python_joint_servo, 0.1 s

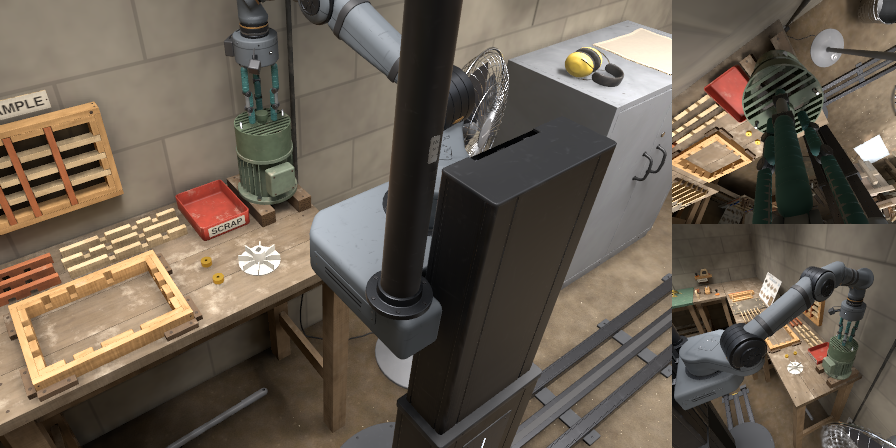R joints 42 -51 59 48 -25 86 -27, 669 -26 263, 0 -1 -100, 19 -98 1, 46. Torso joints 900. Base. Camera -424 538 915, 62 -45 -64, -58 -81 1
arm.servo_j([0.729, -0.891, 1.035, 0.840, -0.443, 1.503, -0.465])
arm.gripper.move(0.046)
torso.move(0.900)
base.move(0.000, 0.000, 0.000)

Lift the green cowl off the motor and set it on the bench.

arm.servo_j([0.746, -0.910, 1.040, 0.848, -0.429, 1.477, -0.455])
arm.gripper.move(0.023)
